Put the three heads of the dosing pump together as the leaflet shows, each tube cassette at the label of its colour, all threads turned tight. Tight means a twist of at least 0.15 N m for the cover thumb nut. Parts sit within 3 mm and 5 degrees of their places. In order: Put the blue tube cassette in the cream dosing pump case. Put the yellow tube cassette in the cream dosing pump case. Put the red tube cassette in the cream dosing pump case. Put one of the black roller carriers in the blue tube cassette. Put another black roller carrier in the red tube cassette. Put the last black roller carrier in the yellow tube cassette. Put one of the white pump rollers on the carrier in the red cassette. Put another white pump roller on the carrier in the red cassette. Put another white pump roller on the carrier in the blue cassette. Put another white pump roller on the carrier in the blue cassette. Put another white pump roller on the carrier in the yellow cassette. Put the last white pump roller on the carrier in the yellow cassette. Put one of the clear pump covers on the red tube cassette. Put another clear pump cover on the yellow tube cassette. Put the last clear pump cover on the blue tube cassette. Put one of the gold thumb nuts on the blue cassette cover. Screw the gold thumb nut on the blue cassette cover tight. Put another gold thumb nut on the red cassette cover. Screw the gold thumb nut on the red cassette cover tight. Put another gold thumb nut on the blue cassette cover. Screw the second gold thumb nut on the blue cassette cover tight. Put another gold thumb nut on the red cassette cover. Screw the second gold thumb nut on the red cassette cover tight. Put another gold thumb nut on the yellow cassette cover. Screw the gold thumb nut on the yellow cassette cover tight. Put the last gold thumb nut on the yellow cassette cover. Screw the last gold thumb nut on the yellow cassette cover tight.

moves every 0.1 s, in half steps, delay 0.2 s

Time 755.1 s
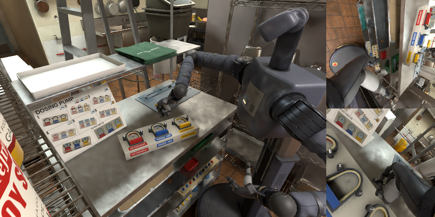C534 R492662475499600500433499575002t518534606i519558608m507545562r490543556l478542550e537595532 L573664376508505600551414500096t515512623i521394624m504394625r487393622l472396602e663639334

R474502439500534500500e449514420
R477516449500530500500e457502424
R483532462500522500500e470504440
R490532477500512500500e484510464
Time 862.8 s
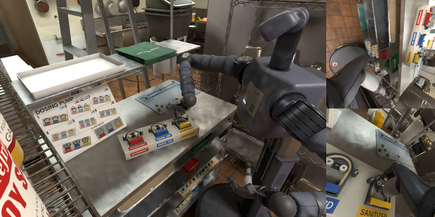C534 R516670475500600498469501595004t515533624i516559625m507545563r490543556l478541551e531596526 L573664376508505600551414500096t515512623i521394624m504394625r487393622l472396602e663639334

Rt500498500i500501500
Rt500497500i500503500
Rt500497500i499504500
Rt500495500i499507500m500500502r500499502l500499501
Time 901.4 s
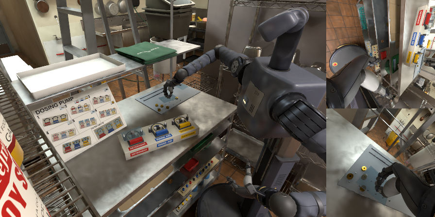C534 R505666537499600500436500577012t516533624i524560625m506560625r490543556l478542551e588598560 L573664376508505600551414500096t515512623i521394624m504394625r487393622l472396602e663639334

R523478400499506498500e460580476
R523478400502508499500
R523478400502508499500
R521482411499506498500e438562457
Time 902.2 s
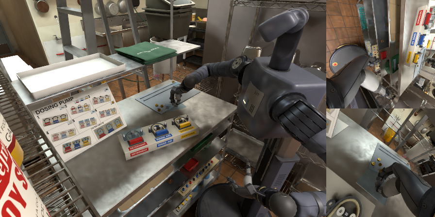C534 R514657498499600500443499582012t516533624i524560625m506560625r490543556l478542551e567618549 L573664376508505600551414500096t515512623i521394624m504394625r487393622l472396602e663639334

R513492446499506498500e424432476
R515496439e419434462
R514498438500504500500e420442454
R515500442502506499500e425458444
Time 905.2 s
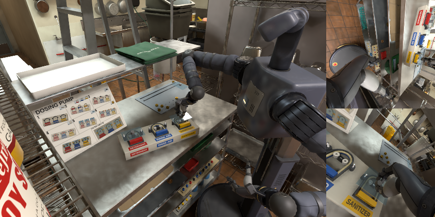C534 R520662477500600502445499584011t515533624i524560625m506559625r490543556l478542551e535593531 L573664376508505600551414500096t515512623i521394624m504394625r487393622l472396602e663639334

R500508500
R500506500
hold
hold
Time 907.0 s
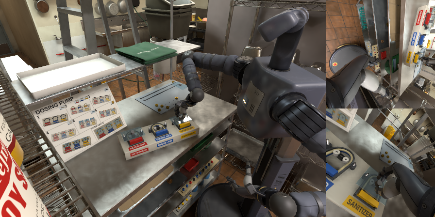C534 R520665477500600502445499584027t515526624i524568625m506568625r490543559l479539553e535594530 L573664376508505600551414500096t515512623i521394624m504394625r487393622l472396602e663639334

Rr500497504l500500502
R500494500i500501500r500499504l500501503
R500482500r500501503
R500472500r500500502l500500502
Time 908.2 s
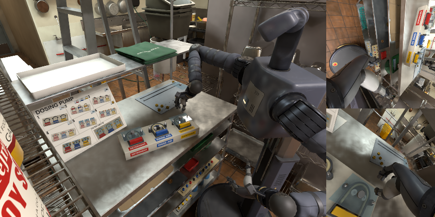C534 R522661500500600502453498588028t514525624i524569625m507569625r490540566l479539559e553588547 L573664377508505600551414500096t515512623i521394624m504394625r487393622l472396602e663638334

R509514605500512503500
R509512605501512504500
R509512608502512503500
R509514608501512502500
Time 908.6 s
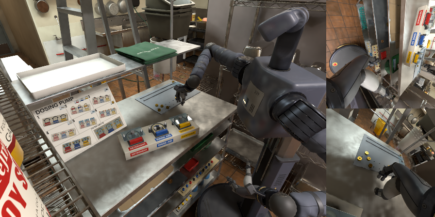C534 R524663521498600502460497592028t514525624i524569625m507569625r490540566l479539559e579591558 L573664376508505600551414500096t515512623i521394624m504394625r487393622l472396602e663638334

R508514606501512502500
R508512606502512503500
R509512608502512503500e570512498
R509512608501512504500
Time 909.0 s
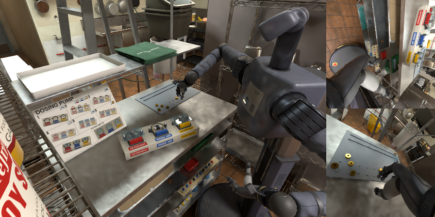C534 R526667548497600503470496595028t515525624i524569625m507569625r490540566l479539559e599592561 L573664376508505600551414500096t515512623i521394624m504394625r487393622l472396602e663638334

R508512606500512503500
R509512608501512502500
R508510606502510503500
R509510605502512503500e513506497
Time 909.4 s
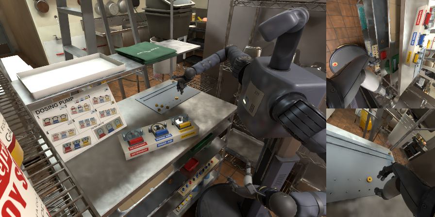C534 R528669571496600504478496598028t515525624i524569625m507569625r490540566l479539559e609594560 L573664376508505600551414500096t515512623i521394624m504394625r487393622l472396602e663639334

R508510606501512502500e504506499
R508510606501512502500e497504500
R508510606502512503500
R508510606502512503500
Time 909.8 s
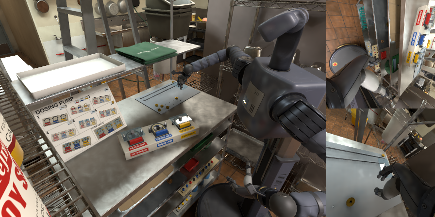C534 R530672595495600504487495599028t515525624i524569625m507569625r490540566l479539559e611595560 L573664376508505600551414500096t515512623i521394624m504394625r487393622l472396602e663639334

R508510606501512502500
R506508595501510502500
R503506574503508500500
R502504547503506500500
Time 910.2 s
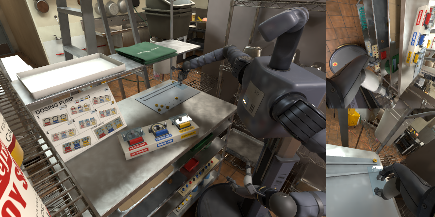C534 R531674617494600505495494600028t515525624i524569625m507569625r490540566l479539559e604593560 L573664376508505600551414500096t515512623i521394624m504394625r487393622l472396602e663638334

R501502520
hold
hold
hold
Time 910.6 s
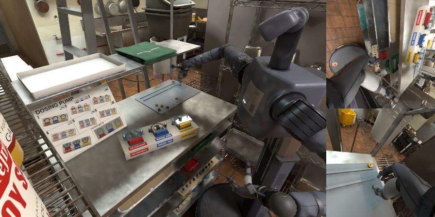C534 R532674621494600506497494600028t515525624i524569625m507569625r490540566l479539559e601593561 L573664376508505600551414500096t515512623i521394624m504394625r487393622l472396602e663638334

hold
hold
hold
R502512496
R502522493
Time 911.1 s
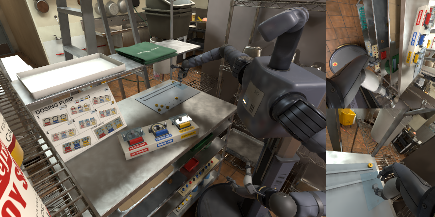C534 R531674621494600506497493600028t515525624i524569625m507569625r490540566l479539559e601593561 L573664376508505600551414500096t515512623i521394624m504394625r487393622l472396602e663638334

R501526494
R500524497
R500518500
R500510500
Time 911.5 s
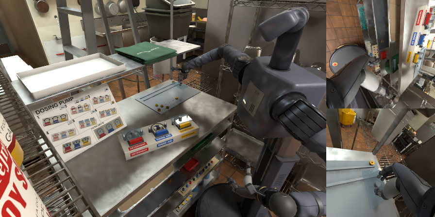C534 R532680620494600506497493600028t515525624i524569625m507569625r490540566l479539559e598593561 L573664376508505600551414500096t515512623i521394624m504394625r487393622l472396602e663638334

R500504500
hold
hold
hold
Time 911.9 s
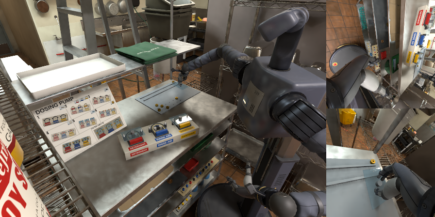C534 R532681620494600506497493600028t515525624i524569625m507568625r490540566l479539559e597593561 L573664376508505600551414500096t515512623i521394624m504394625r487393622l472396602e663638334

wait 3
Rt500505500i500496500m500495500
hold
Rt500505500m500495500
Rt500504500i500496500m500495500
Rt500504500m500495500
Rt500504500i500496500m500495500
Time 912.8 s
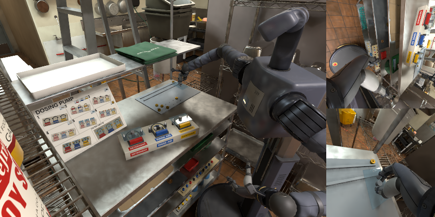C534 R532681620494600506497493600018t515531624i524565625m507563625r490540566l479539559e597593561 L573664376508505600551414500096t515512623i521394624m504394625r487393622l472396602e663638334

Rt500499500i500496501m500500499
Ri500496500m500501499
Ri500495500
Ri500494500
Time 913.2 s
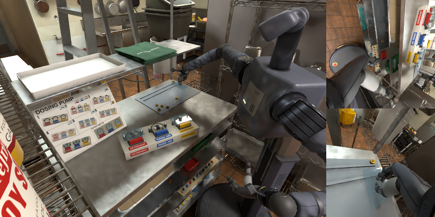C534 R532681620494600506497493600015t515530625i524560626m507562625r490540566l479539559e597593561 L573664376508505600551414500096t515512623i521394624m504394625r487393622l472396602e663638334

Rt501506499i499498500m500498500
Rt501511497i499498498m499496499r500500497l500500498
R500490500t501509498i499499498m499497499
R500472500t501509498i499496498m500496499r500500497l500500497
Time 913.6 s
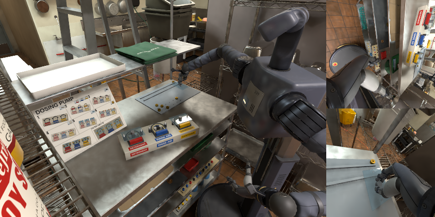C534 R532681620494600506497493600013t515531624i524558626m506561625r490540566l479539559e597593561 L573664376508505600551414500096t515512623i521394624m504394625r487393622l472396602e663638334

R496466485498496501500t501509498i499494499m500495498r500500497
R489476457498490501500t501510498m500494498r500500497l501501498
R482486430500486500500t501510497i499494498r500500497l501501498
R475488410500482500500r500500497l501501498
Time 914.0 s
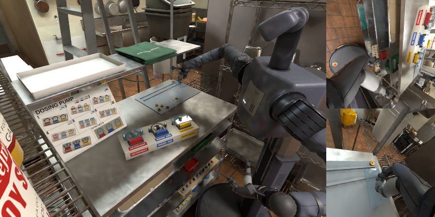C534 R530675614493600506492494600011t515533625i524557626m506561625r490540561l479540555e602593561 L573664376508505600551414500096t515512623i521394624m504394625r487393622l472396602e663638334

R469486400499478498500t501512497l500500498
R470486398499476498500t501513496i498494498m500493497r500501497l500500498
R472488397499476498500t501515496i498493498l500500498
R472488397498478497500l500501498
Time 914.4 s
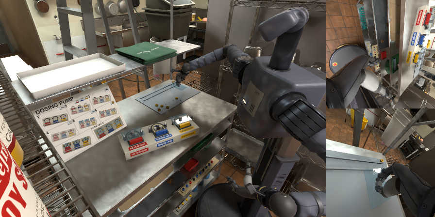C534 R524672593493600505476494597011t515533624i524557625m506561625r490541558l479541553e607592560 L573664376508505600551414500096t515512623i521394624m504394625r487393622l472396602e663638334

R469488397498478497500m500492497r499501499
R469486397499478498500t501514495
R470486398499478498500
R470486398499476498500r500501499
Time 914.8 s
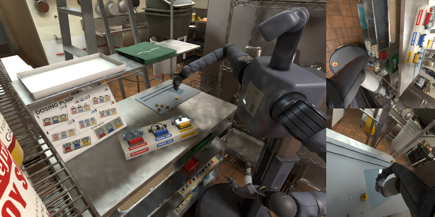C534 R517670570494600503460495592011t515533624i524557626m507561625r490542557l478541551e604592560 L573664376508505600551414500096t515512623i521394624m504394625r487393622l472396602e663638334

R470486398499476498500
R472486397498478497500
R469486397498478497500
R470484398499478498500
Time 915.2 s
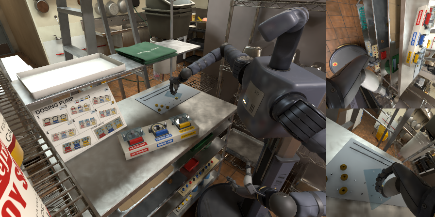C534 R511666547496600501445496583011t515533624i524557626m507561625r490542556l478541551e597591561 L573664376508505600551414500096t515512623i521394624m504394625r487393622l472396602e663638334

R470482398499478498500
R470482398499478498500
R470482398500476497500
R470480398500476497500e421492481
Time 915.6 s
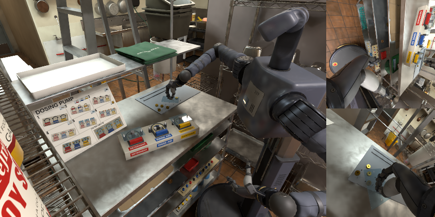C534 R504663525497600501431497573011t515533624i524557626m507561625r490542556l478541551e583592559 L573664376508505600551414500096t515512623i521394624m504394625r487393622l472396602e663638334

R470480398499478498500e417488476
R470480398499478498500e417488469
R473480399500478497500e419490462
R470480398500478497500e418486458
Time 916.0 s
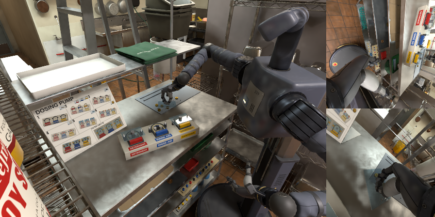C534 R498658502498600500420499560011t515533624i524557626m507561625r490542556l478541551e565590554 L573664376508505600551414500096t515512623i521394624m504394625r487393622l472396602e663639334

R470482398499478498500
R469484397499478498500
R472490397500478497500
R470496398500476500500e431494435
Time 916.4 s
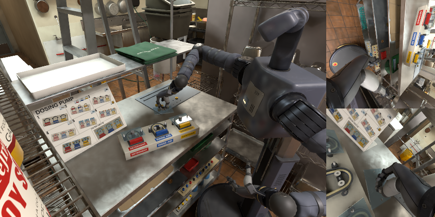C534 R492655483500600500412500547011t515533624i524557626m507561625r490542556l478541551e547588543 L573664376508505600551414500096t515512623i521394624m504394625r487393622l472396602e663639334

R473502409500478500500t500509497i499496498m499494497r500501500e441494439
R481502428500484500500t500510497i499495498m499493497
R490506455498490501500t500509497i499496498
R495512481i499496499
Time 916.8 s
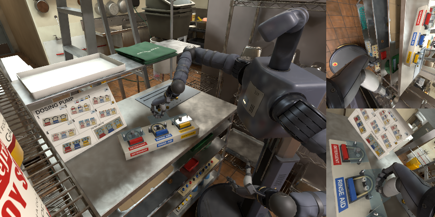C534 R487655463501600501406500533011t514533624i524557625m506561625r490543556l478541551e534587530 L573665376508505600551414500096t515512623i521394624m504394625r487393622l472396602e663639334

R499514498
Rm500494498
hold
hold
